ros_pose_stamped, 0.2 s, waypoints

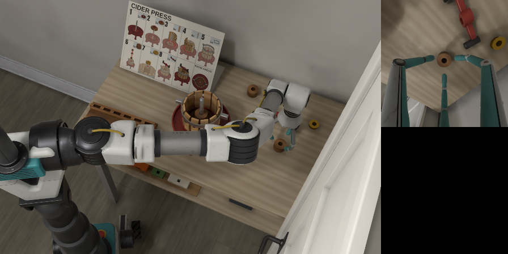R 210 -838 64, 0 0 -100, -33 -94 0, 61, tips 0 -37 199, 32 19 199, -32 18 199. Base. Camera -576 -401 1595, 50 -5 -87, -12 -99 -1
pose: {position: {x: 0.2103, y: -0.8378, z: 0.0639}, orientation: {x: -0.986, y: 0.168, z: 0.000, w: 0.001}}
gripper: {position: 0.0613}
thumb: {thumb_x: 0.0000, thumb_y: -0.0371, thumb_z: 0.1990}
index: {index_x: 0.0319, index_y: 0.0188, index_z: 0.1992}
middle: {middle_x: -0.0322, middle_y: 0.0182, middle_z: 0.1991}
base: {forward: 0.0000, left: 0.0000, turn_left: 0.000}

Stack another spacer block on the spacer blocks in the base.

pose: {position: {x: 0.2099, y: -0.8369, z: 0.0387}, orientation: {x: -0.986, y: 0.168, z: -0.001, w: 0.000}}
thumb: {thumb_x: 0.0000, thumb_y: -0.0366, thumb_z: 0.1991}
index: {index_x: 0.0327, index_y: 0.0192, index_z: 0.1992}
middle: {middle_x: -0.0325, middle_y: 0.0184, middle_z: 0.1992}
base: {forward: -0.0001, left: 0.0000, turn_left: 0.000}
